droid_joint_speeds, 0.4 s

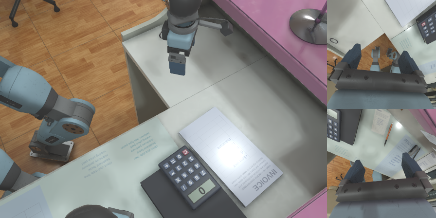R joints 84 51 -78 97 -93 98 -135, 623 -336 277, 0 0 -100, 0 -100 0, 94. L joints 80 31 -78 91 80 -97 57, 642 151 234, 3 0 -100, -4 -100 0, 94. Torso joints 253. Camera 720 -361 815, -13 50 -85, 97 23 -1

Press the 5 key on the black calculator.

[0.00, 0.00, 0.00, 0.00, 0.00, 0.00, 0.00, 0.00, -0.06, -0.32, -0.14, -0.19, -0.42, 0.34, -0.44, 0.00, 0.000]
